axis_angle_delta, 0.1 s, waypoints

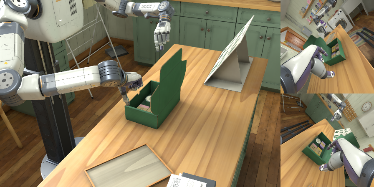R 513 -148 989, 11 22 -97, -10 97 21, 45, tips 15 4 126, 15 85 125, 6 44 74, -10 40 66, -21 39 59. L 451 278 995, 17 -30 -94, -13 94 -33, 43, tips 15 -6 124, 15 -85 126, 6 -44 74, -10 -40 67, -21 -39 60. Base. Camera 996 -984 1624, -39 74 -55, 89 45 -3

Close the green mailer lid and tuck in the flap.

right position: 3.1 -1.8 3.0; rotation: 0.52 -0.57 0.64 7.0; gripper: 4.1; thumb: 0.0 0.4 -0.1; index: 0.0 -0.5 0.0; middle: 0.0 0.0 0.0; ring: 0.0 0.0 0.0; little: 0.0 0.0 0.0
left position: 6.3 -1.3 3.0; rotation: -0.20 -0.47 -0.86 16.8; gripper: 2.9; thumb: 0.1 -1.6 -0.1; index: 0.1 1.2 -0.1; middle: 0.0 0.0 0.0; ring: 0.0 0.0 -0.2; little: 0.0 0.0 0.0
base: 0.0 -0.1 0.0
